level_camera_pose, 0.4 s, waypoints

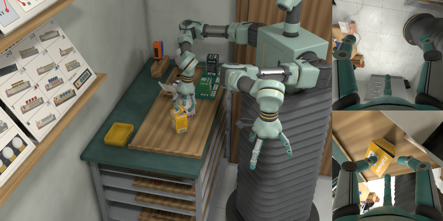R 20 1098 1627, -14 99 -6, 91 15 38, 54, tips 0 -35 147, 30 17 147, -30 17 147. L 280 884 1006, 0 100 0, -36 0 93, 142, tips 0 82 147, 71 -41 147, -71 -41 147. Base. Camera 1241, -4 57 82, 100 6 0
R505774657486599494591515538054t500500500i500500500m500500500 L570721501500600500464500593142t500500500i500500500m500500500 B500500500

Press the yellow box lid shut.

R506776657500600500592500539067t500494500i507504500m494504500
